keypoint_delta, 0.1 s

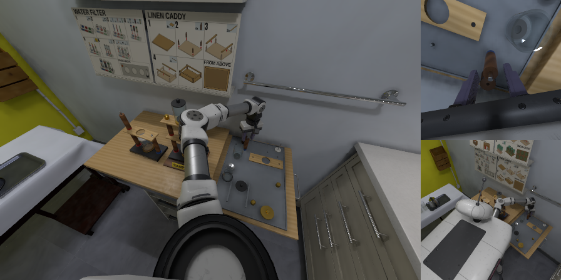R 219 595 570, 0 100 -1, -97 0 -24, 43. Base. Head 4 47. Camera 672, 0 73 68, 100 0 0

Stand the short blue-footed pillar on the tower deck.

R500524500500500500500500500 B500500500 E500500
